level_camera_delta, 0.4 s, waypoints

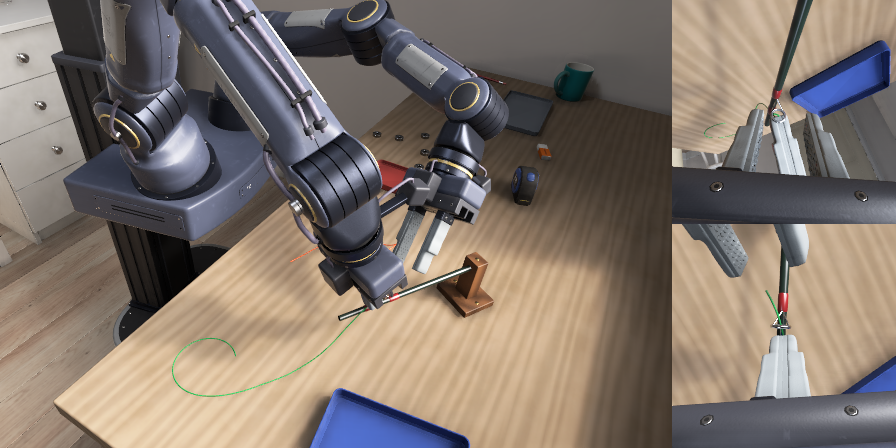R 74 447 400, 27 94 20, 59 0 -81, 0. L 127 420 449, -37 72 -59, 55 -34 -76, 33. Camera 1300, 4 63 78, 100 -6 0

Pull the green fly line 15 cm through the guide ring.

R500500500 L476523482492496494489
